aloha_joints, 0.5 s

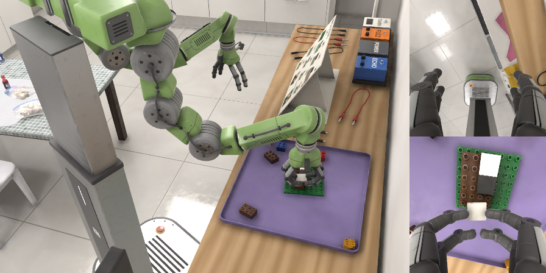R joints 49 -1 30 83 121 146 117, 347 -505 62, -1 0 -100, 71 -70 -1, 25, tips 19 -21 131, 18 20 131, -18 11 128, -18 -11 127. L joints -16 25 23 62 126 140 -128, 580 51 107, 0 0 -100, 0 -100 0, 126, tips 18 74 147, 18 -74 147, -18 -74 147, -18 74 147. Torso joints 748. Base. Camera -465 -1054 1068, 48 60 -64, 73 -67 -9
[-0.284, 0.433, 0.393, 1.077, 2.196, 2.448, -2.231, 1.00, 0.018, 0.074, 0.147, 0.018, -0.074, 0.147, -0.018, -0.074, 0.147, -0.018, 0.074, 0.147, 0.855, -0.019, 0.521, 1.446, 2.117, 2.548, 2.044, 0.20, 0.019, -0.021, 0.131, 0.018, 0.020, 0.131, -0.018, 0.011, 0.128, -0.018, -0.011, 0.127, 0.748, 0.000, 0.000, 0.000]

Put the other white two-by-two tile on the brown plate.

[-0.284, 0.433, 0.394, 1.078, 2.196, 2.449, -2.232, 1.00, 0.018, 0.074, 0.147, 0.018, -0.074, 0.147, -0.018, -0.074, 0.147, -0.018, 0.074, 0.147, 0.838, 0.041, 0.422, 1.453, 2.183, 2.469, 2.279, 0.08, 0.019, -0.016, 0.128, 0.018, 0.011, 0.128, -0.018, 0.011, 0.128, -0.018, -0.010, 0.127, 0.748, 0.000, 0.000, 0.000]
